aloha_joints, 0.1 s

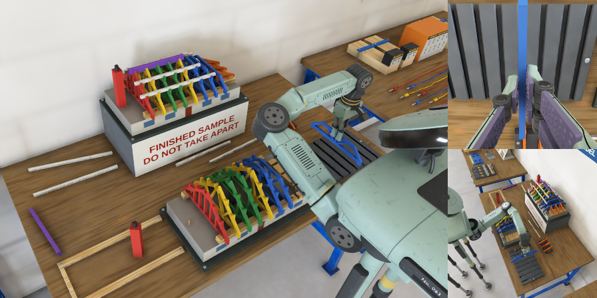R joints -11 109 78 104 69 95 84, 558 -332 142, 1 -1 -100, 0 100 -1, 7. Torso joints 615. Base. Camera -60 701 1062, 57 -46 -68, -58 -81 7
[-0.187, 1.904, 1.369, 1.819, 1.205, 1.664, 1.461, 0.06, 0.615, 0.000, 0.000, 0.000]

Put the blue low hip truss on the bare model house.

[-0.341, 1.897, 1.303, 1.930, 1.170, 1.690, 1.488, 0.00, 0.615, 0.000, 0.000, 0.000]
